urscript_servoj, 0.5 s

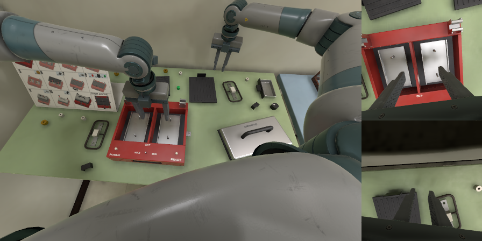R joints 84 56 -91 90 -94 83 -111, 635 -416 69, 0 1 -100, -57 -82 -1, 33. L joints 97 14 -101 124 91 -79 86, 416 -17 121, 0 0 -100, -39 -92 0, 84. Torso joints 745. Base. Camera 118 -24 592, 46 -15 -87, -32 -95 0
servoj([1.4581, 0.9762, -1.5862, 1.5698, -1.6354, 1.4546, -1.9337]) # right
rq_move(189) # right
servoj([1.6960, 0.2373, -1.7556, 2.1608, 1.5853, -1.3707, 1.5061]) # left
rq_move(87) # left
set_torso([0.745])
set_base([0.000, 0.000, 0.0000])

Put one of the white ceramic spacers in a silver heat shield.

servoj([1.4503, 1.2106, -1.5889, 1.5947, -1.6191, 1.4336, -2.0247]) # right
servoj([1.6896, 0.5588, -1.8170, 2.1510, 1.5599, -1.3556, 1.1754]) # left
rq_move(133) # left
set_torso([0.742])
set_base([0.000, 0.000, 0.0001])
